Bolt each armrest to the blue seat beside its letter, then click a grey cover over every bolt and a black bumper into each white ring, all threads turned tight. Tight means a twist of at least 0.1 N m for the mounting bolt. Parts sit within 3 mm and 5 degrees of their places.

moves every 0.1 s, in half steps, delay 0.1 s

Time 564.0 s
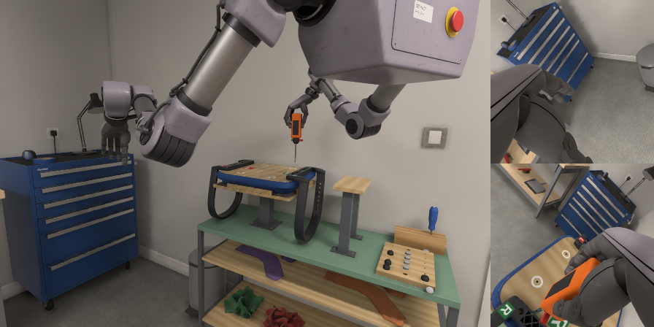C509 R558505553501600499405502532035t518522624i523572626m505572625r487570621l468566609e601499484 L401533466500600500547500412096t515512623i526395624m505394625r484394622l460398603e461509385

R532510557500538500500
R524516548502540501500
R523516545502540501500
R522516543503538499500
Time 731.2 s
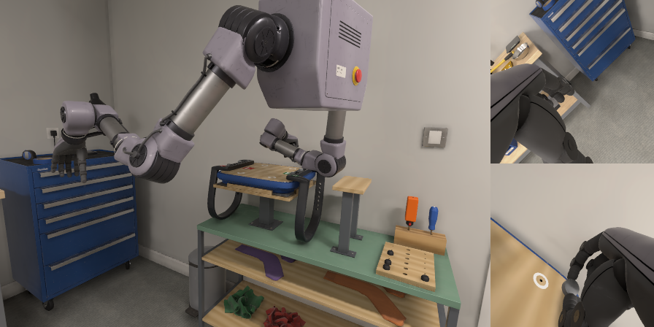C509 R552545596527593523547466582009t515528608i522560610m505543569r489540562l473538556e576537508 L365547462500600500572500431096t515512623i526395624m505394625r484394622l460398603e447523404

R424508584487486512500
R424508584487486512500
R424508584486486514500
R424508584484486513500
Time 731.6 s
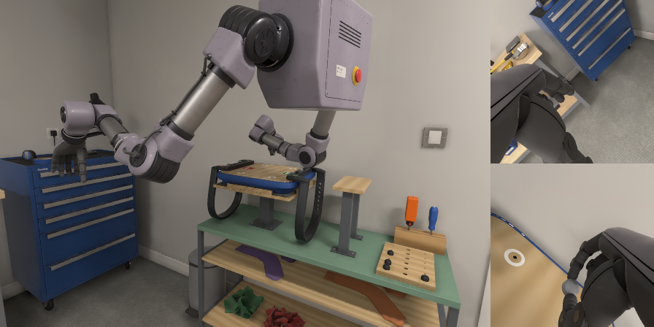C509 R536546613517597515541479589009t515528608i522560610m505543569r489540562l473538556e562529523 L365547462500600500572500431096t515512623i526395624m505394625r484394622l460398603e447523404

R423510584484486513500
R420512585486486514500
R426518581488486515500
R433524573488486515500
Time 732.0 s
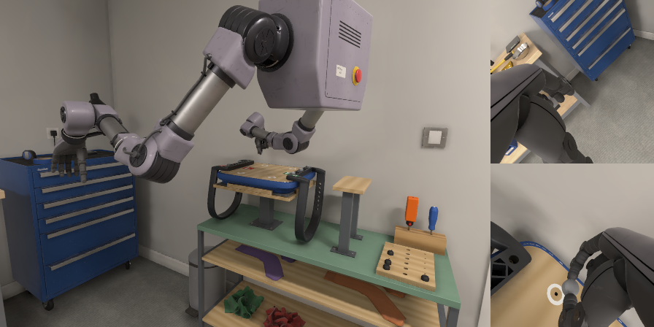C509 R519548630507600505533493594009t515528608i522560610m505543569r489540562l473538556e547515537 L365546462499600500572501431096t515512623i526395624m505394625r484394622l460398603e447523404

R456534547492490510500
R478540519498494506500
R494534500499498502500
hold
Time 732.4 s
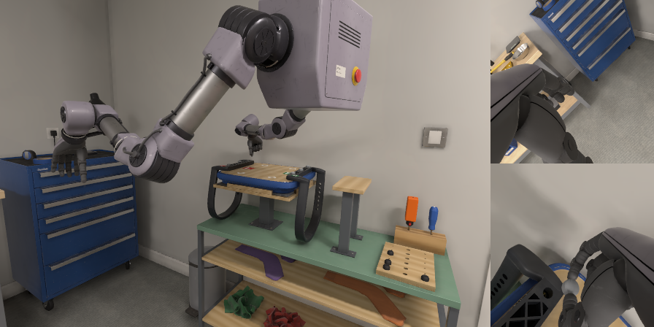C509 R510555639501600499527500596009t515528608i522560610m505543569r489540562l473538556e542507543 L365547462500600500572500431096t515512623i526395624m505394625r484394622l460398603e447523404

R499502502
hold
hold
hold
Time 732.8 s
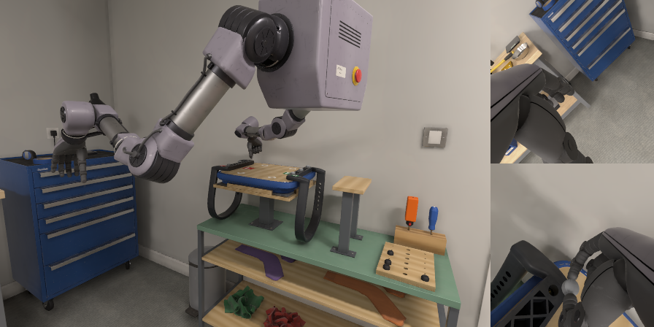C509 R510556639501600499527500596009t515528608i522560610m505543569r489540562l473538556e542507542 L365547462500600500572500431096t515512623i526395624m505394625r484394622l460398603e447523404

R493504502502498501500
R485508501504496501500
R483512500504496501500
R489514500
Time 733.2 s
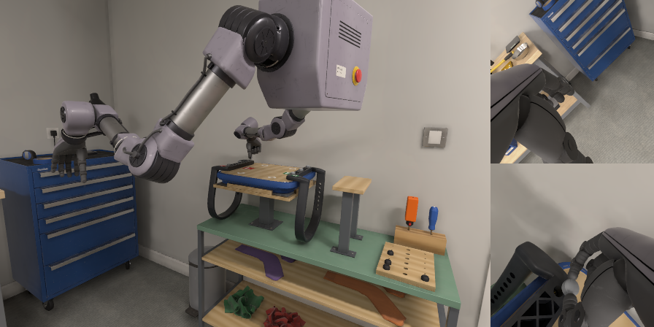C509 R508557639500600501525499597009t515528608i522560610m505543569r489540562l473538556e541506542 L365547462500600500572500431096t515512623i526395624m505394625r484394622l460398603e447523404

R497512501
R499512502t500501500i500498499
R500508500i500499500
Rt500499500i500501500
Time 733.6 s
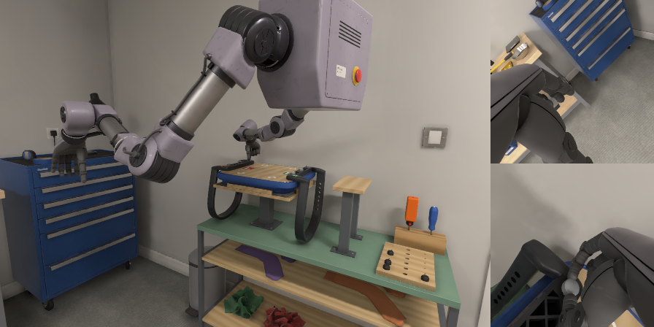C509 R507560639500600502525499597009t515528609i522560610m505543569r489540562l473538556e540506542 L365547462500600500572500431096t515512623i526395624m505394625r484394622l460398603e447523404

hold
Rt500499500i500501500
Rt500499500i500501500
Rt500497500i500503500
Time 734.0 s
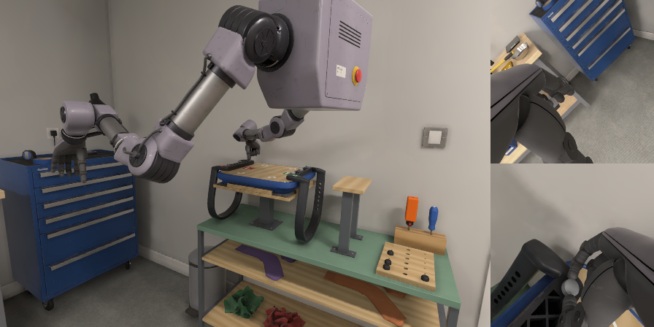C509 R507560639500600502525499597011t515527609i522561610m505543569r489540562l473538556e540506542 L365547462500600500572500431096t515512623i526395624m505394625r484394622l460398603e447523404

Rt500494500i501508500m500500502r500500501l500500501
Rt501497500m500500503r500500502l500499502
Rm500500504r500500503l500499503
Rt500502500
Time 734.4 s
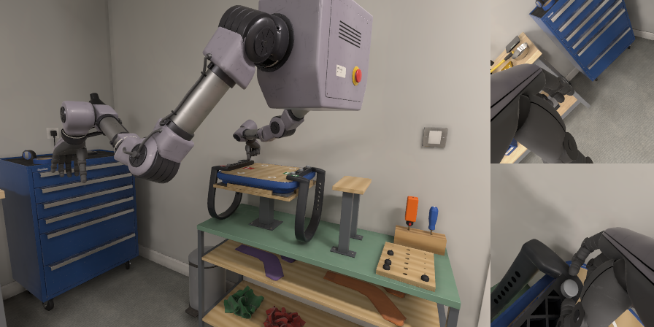C509 R507560639500600502525499597019t516522609i523569610m505543572r489540564l473538558e540506542 L365547462500600500572500431096t515512623i526395624m505394625r484394622l460398603e447523404

Rr500500502
Rm500500501
hold
Ri500500499
R500498500t500498499i500502499
R500482500502496501500t500497500i500503500
R501466496
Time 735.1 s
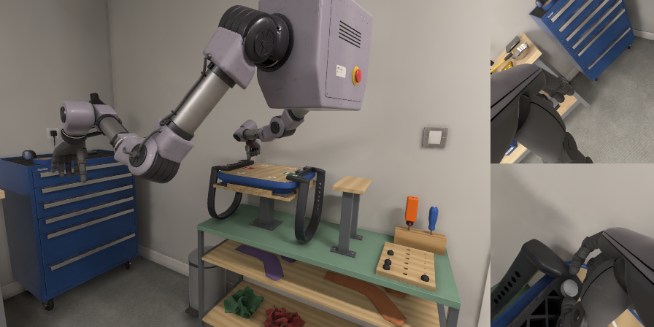C509 R507559639500600502525499597019t515523608i523570609m505543574r489540566l473537559e541507542 L365547462500600500572500431096t515512623i526395624m505394625r484394622l460398603e447523404

R506460472500496500500i500501500
R510464446500498500500
R515484416
R516504403498502499500
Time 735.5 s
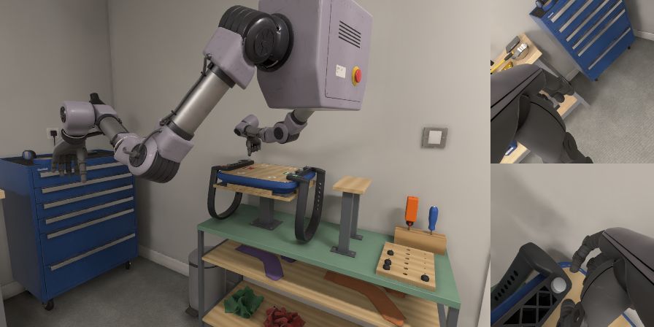C509 R509551631499600503523497597021t515521609i523572610m505543574r489540566l473537559e547517534 L365547462500600500572500431096t515512623i526395624m505394625r484394622l460398603e447523404

R513516411498504499500
R511518432498504499500
R506512462
hold
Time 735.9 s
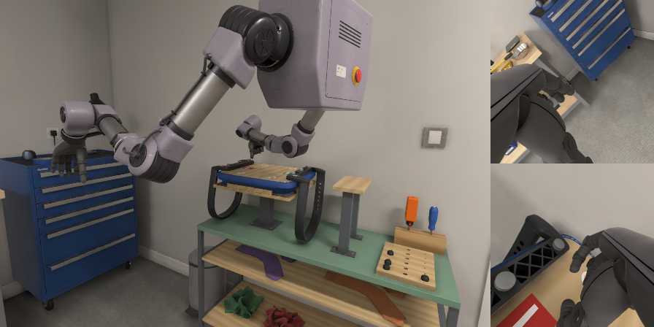C509 R512554615499600502525498597022t515521609i523572610m505543574r489540566l473537559e552526524 L365547462500600500572500431096t515512623i526395624m505394625r484394622l460398603e447523404

hold
hold
R500500500 B500500499
B500501489
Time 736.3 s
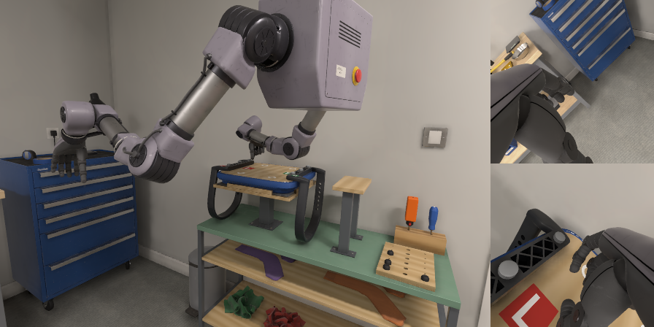C509 R512554614500600502525498597022t515521609i523572610m505543574r489540566l473537559e552526524 L365547462500600500572500431096t515512623i526395624m505394625r484394622l460398603e447523404

B502503472
B504504455
B506505444
B506505443
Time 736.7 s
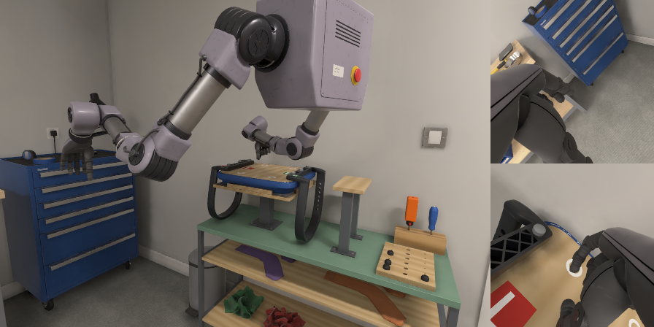C509 R527554616500600502534498594022t515521609i523572610m505543574r489540566l473537559e559526523 L367546479500600500565500424096t515512623i526395624m505394625r484394622l460398603e442523416

B505505452
B502503470
B501501488
hold
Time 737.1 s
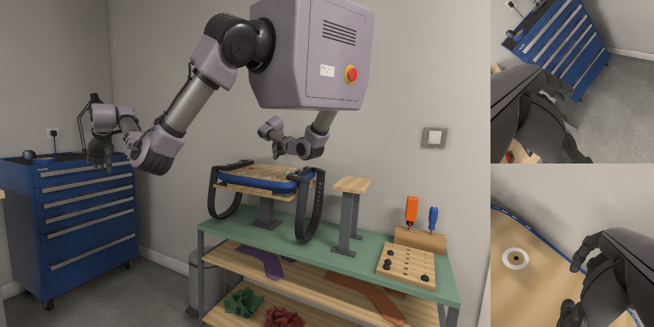C509 R547554617500600502545498589022t515521609i523572610m505543574r489540566l473537559e566526521 L371546500500600500556500417096t515512623i526395624m505394625r484394622l460398603e439523426

hold
hold
hold
hold
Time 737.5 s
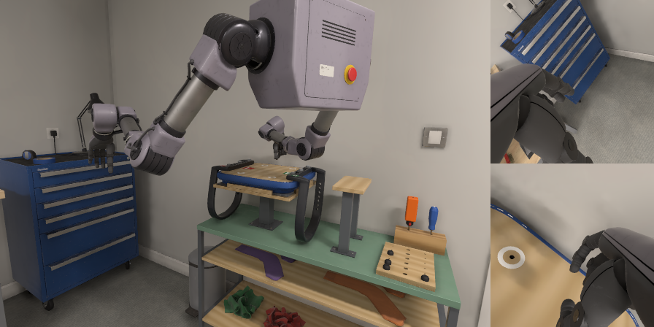C509 R546554617500600502545498590022t515521609i523572610m505543574r489540566l473537559e566526521 L371547500500600500556500417096t515512623i526395624m505394625r484394622l460398603e439523426

R496498488503492503500
R493498474506484507500
R488496454511478511500
R482494442512474513500
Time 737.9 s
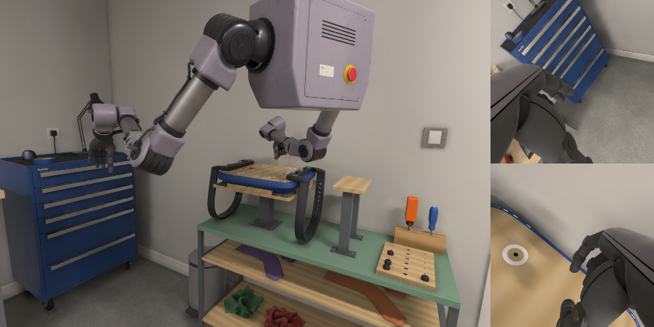C509 R545554614497600505538497593022t515521609i523572610m505543574r489540566l473537559e570531515 L371547500500600500556500417096t515512623i526395624m505394625r484394622l460398603e439523426

R478494434513470516500
R477494427514468518500
R477494427514470518500
R477494427514470518500
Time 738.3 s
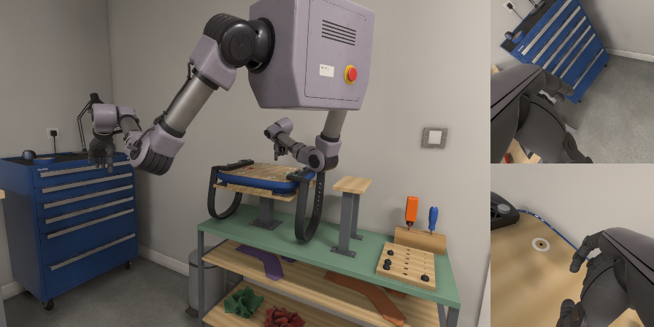C509 R540552600483598513518490598022t515521609i523572610m505543574r489540566l473537559e577538498 L371547500500600500556500417096t515512623i526395624m505394625r484394622l460398603e439523426

R478496425514468518500
R479498421514468518500
R481498422512470518500
R479498421514470518500
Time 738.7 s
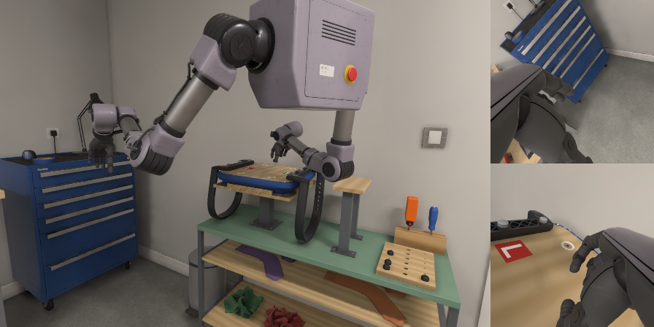C509 R535551584467593518498480598022t515521609i523572610m505543574r489540566l473537559e586541480 L371547500500600500556500417096t515512623i526395624m505394625r484394622l460398603e439523426

R479498421514468520500
R480498417514468520500
R483498416514470520500
R481498411515470521500
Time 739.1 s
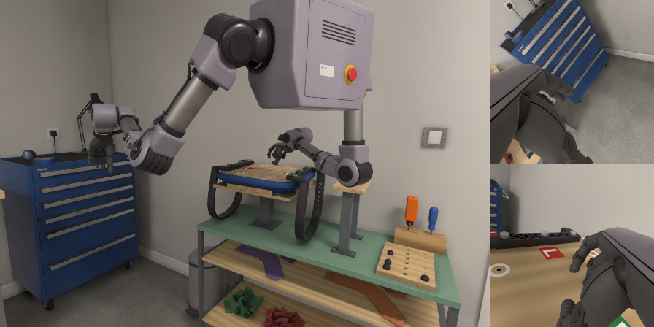C509 R531550567451585519480468593022t515521609i523572610m505543574r489540566l473537559e593539462 L371547500500600500556500417096t515512623i526395624m505394625r484394622l460398603e439523426

R483500410515470521500
R483500405515470523500
R485500400515470523500
R485502394515472523500
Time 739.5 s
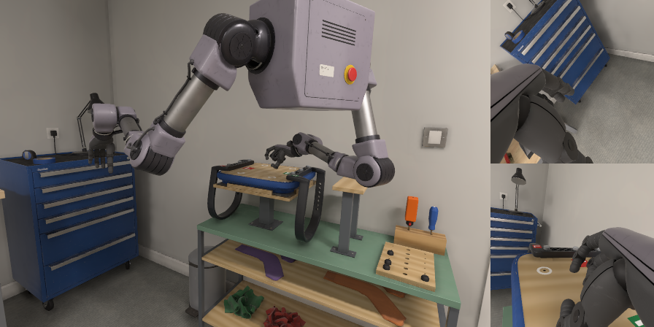C509 R527549547436575516468454583022t515521609i523572610m505543574r489540566l473537559e601533445 L371547500500600500556500417096t515512623i526395624m505394625r484394622l460398603e439523426

R487508394514476518500
R488512397513478516500
R491520400510480513500
R496530404510482508500
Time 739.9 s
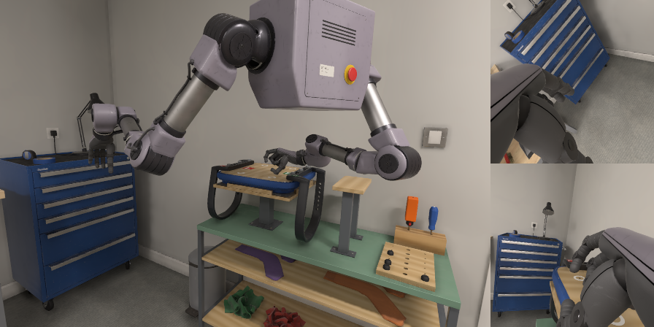C509 R524550525425565513462441571022t515521609i523572610m505543574r489540566l473537559e609523430 L371547500500600500556500417096t515512623i526395624m505394625r484394622l460398603e439523426

R504536401508486501500
R514540398508488497500
R526550399507488492500
R537558409507488488500
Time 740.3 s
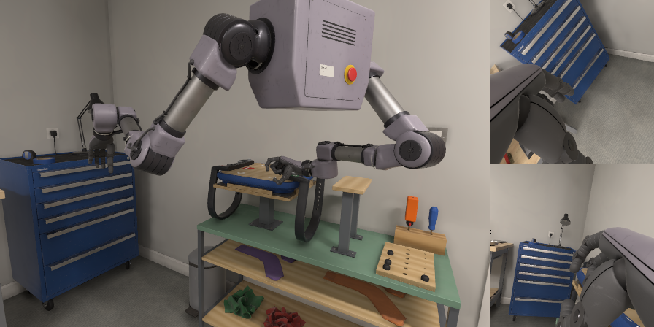C509 R526557504424564511456437564022t515521609i523572610m505543574r489540566l473537559e617512421 L371546500500600500556500417096t515512623i526395624m505394625r484394622l460398603e439523426

R543568429504490484500
R549580440502492484500
R555586453500492483500
R562588462498494482500
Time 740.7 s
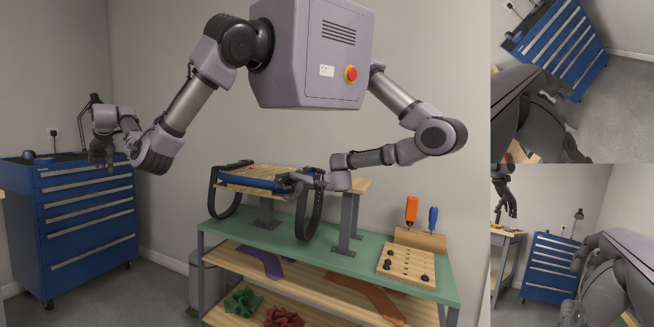C509 R536572490431572509445441559022t515521609i523572610m505543574r489540566l473537559e628506424 L371546500500600500556500417096t515512623i526395624m505394625r484394622l460398603e439523426

R564584469498496482500
R567582470499496480500
R571580472499498480500
R575576471498498478500
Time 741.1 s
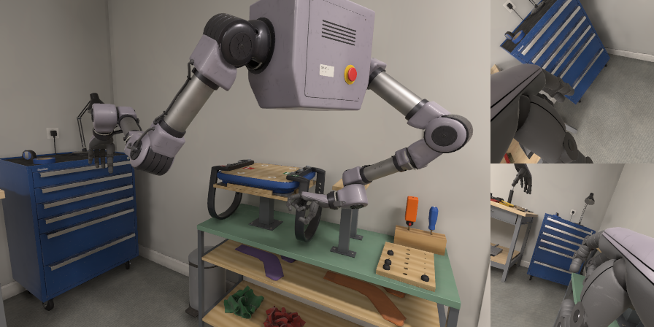C509 R550590483442581506436449558022t515521609i523572610m505543574r489540566l473537559e637505432 L371547500500600500556500417096t515512623i526395624m505394625r484394622l460398603e439523426

R581570473498498478500
R584564477497498480500
R588558483499498480500
R595554487500498478500
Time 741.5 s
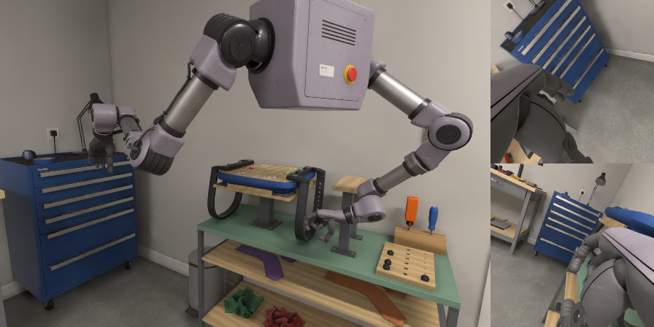C509 R568605478454589505429460558022t515521609i523572610m505543574r489540566l473537559e642503438 L371547500500600500556500417096t515512623i526395624m505394625r484394622l460398603e439523426

R597548494497496480500
R601542498497496480500
R602536503499496480500
R606532504497496480500
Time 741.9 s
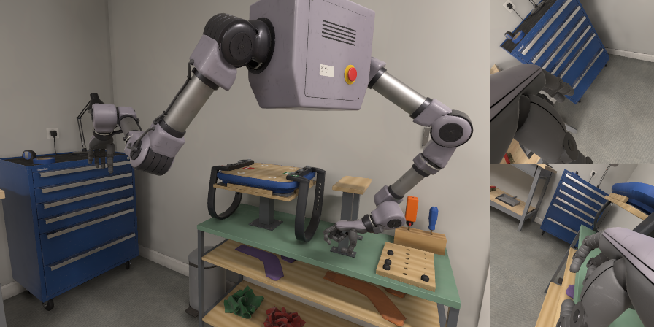C509 R589615477468595503422472556022t515521609i523572610m505543574r489540566l473537559e649501447 L371547500500600500556500417096t515512623i526395624m505394625r484394622l460398603e439523426

R607528505498496478500
R605524506500496478500
R606520502499496476500
R604516502499496476500
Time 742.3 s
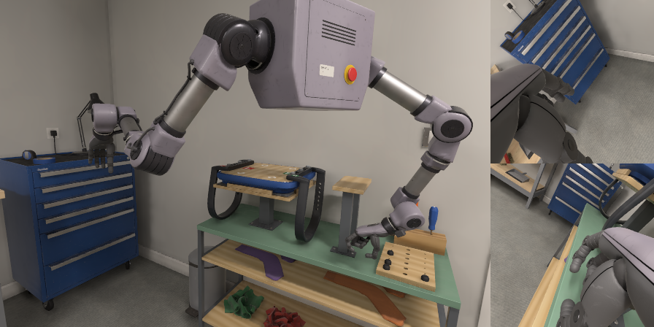C509 R612621478483598501417485554022t515521609i523572610m505543574r489540566l473537559e653498454 L371547500500600500556500417096t515512623i526395624m505394625r484394622l460398603e439523426

R603516499499496476500
R598522497500498478500
R563530499499500485500
R526536499
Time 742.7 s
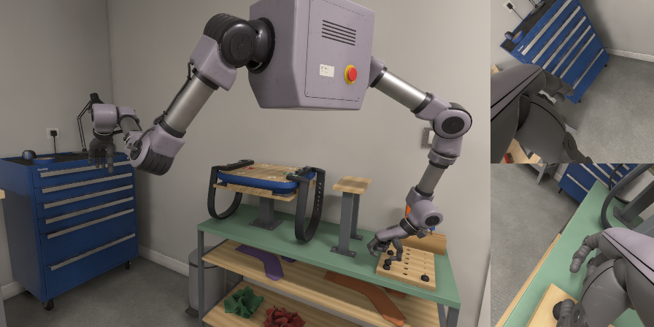C509 R634625478498600500415498552022t515521609i523572610m505543574r489540566l473537559e655498458 L371547500500600500556500417096t515512623i526395624m505394625r484394622l460398603e439523426

R504526500
R500510500501500498500
hold
R500500500
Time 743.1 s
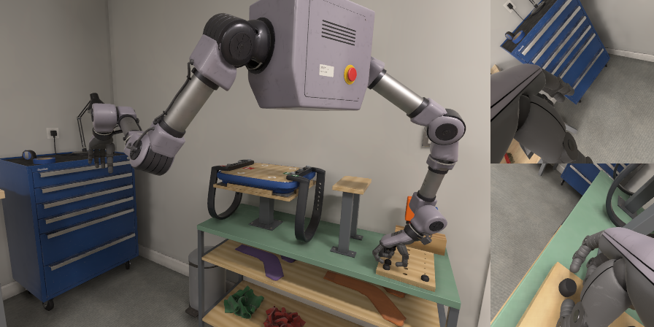C509 R635629478500600500415500552022t515521609i523572610m505543574r489540566l473537559e653501458 L371547500500600500556500417096t515512623i526395624m505394625r484394622l460398603e439523426

hold
hold
R493510508500496500500
R487522516499494502500
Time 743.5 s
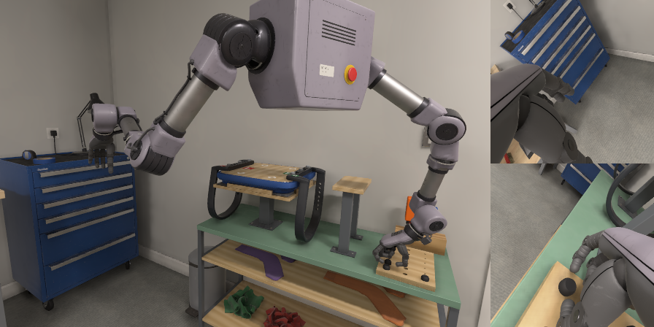C509 R635630478500600500414500551022t515521609i523572610m505543574r489540566l473537559e652502458 L371547500500600500556500417096t515512623i526395624m505394625r484394622l460398603e439523426

R489528517
R495524507
R500514500
hold
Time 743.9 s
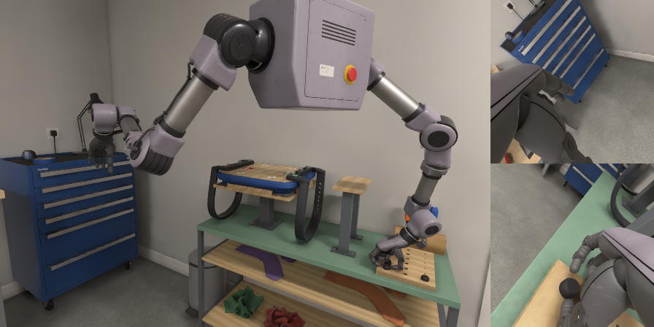C509 R633634481499600500413500550021t515521608i523572610m505543574r489540566l473537559e649507460 L371547500500600500556500417096t515512623i526395624m505394625r484394622l460398603e439523426

hold
Rt500502500i500498500
Rt500505500i499495500
hold
Ri499495500
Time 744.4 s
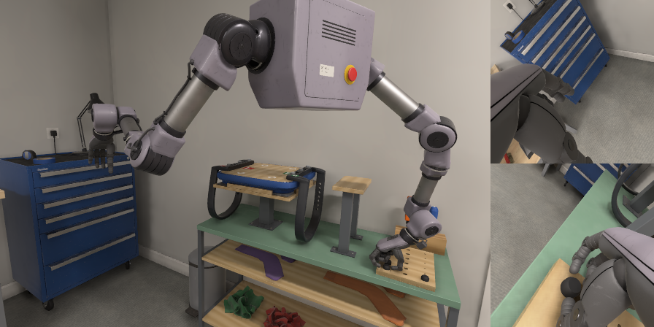C509 R633634481500600500413500550016t515525608i523568610m505543574r489540566l473537559e649507460 L371547500500600500556500417096t515512623i526395624m505394625r484394622l460398603e439523426

Ri499495500
Rt500501500i499495500
Rt500502500i500495500
Rt500503500i500495500
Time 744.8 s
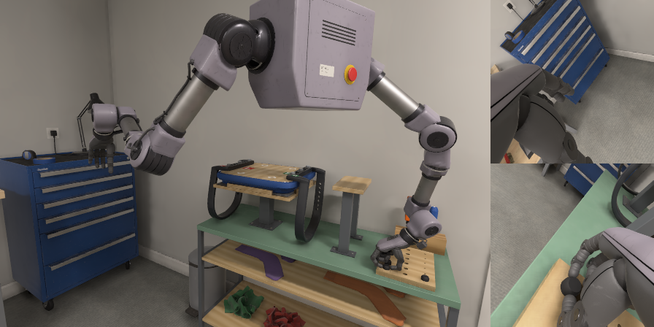C509 R633634481500600500413500550011t515526608i522562610m505543574r489540566l473537559e649507460 L371547500500600500556500417096t515512623i526395624m505394625r484394622l460398603e439523426

Rt500500499i500499499
Rt500501499i500499498m500500498r500500498l500500499
Rt501503499i500497498m500500497r500500497l500500498
Rm500500497l500500497
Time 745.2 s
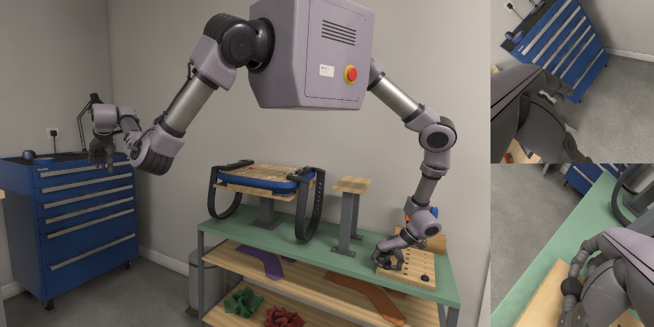C509 R633634481500600500413500550011t515527608i522561609m505543572r489540564l473537558e649507460 L371547500500600500556500417096t515512623i526395624m505394625r484394622l460398603e439523426

Ri500497500m500500497r500500497
Rm500500497r500501498l500501498
Rr500501498
R500498500500498500500
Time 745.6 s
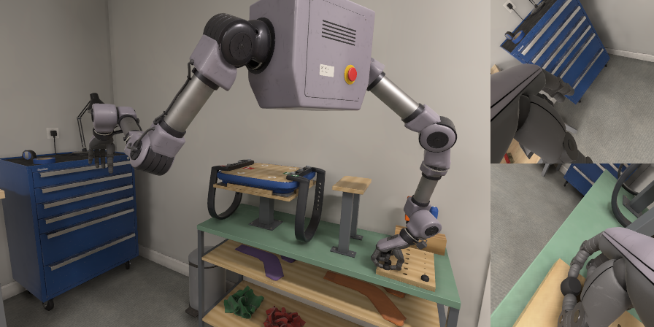C509 R633634481500600500413500550010t516527608i522561610m505543569r489541561l473538555e649507460 L371547500500600500556500417096t515512623i526395624m505394625r484394622l460398603e439523426

R500482500498496499500
R496462499498494499500
R477450493499492502500
R449454487500492504500
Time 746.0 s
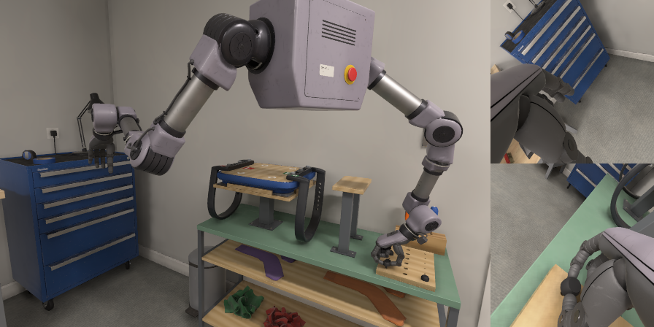C509 R632628480500600499411500546010t516527608i522561610m505543568r488541561l473538555e653500459 L371547500500600500556500417096t515512623i526395624m505394625r484394622l460398603e439523426

R417468483502490507500
R398484482503488508500
R391490483505486510500
R386486484506486513500
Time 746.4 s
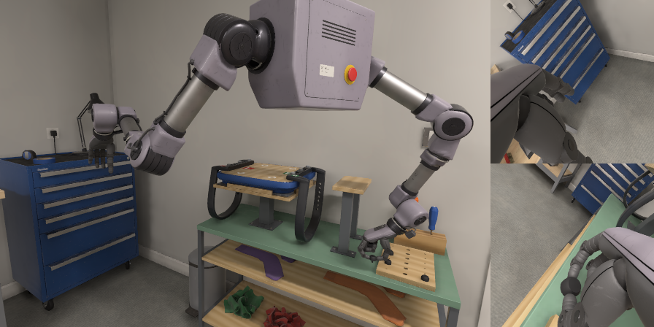C509 R612623476494600501408494539010t516527608i522561610m505543568r488541561l473538555e652499451 L371547500500600500556500417096t515512623i526395624m505394625r484394622l460398603e439523426

R390480490506488513500
R392474497506488513500
R394466502504486512500
R395458506505486510500
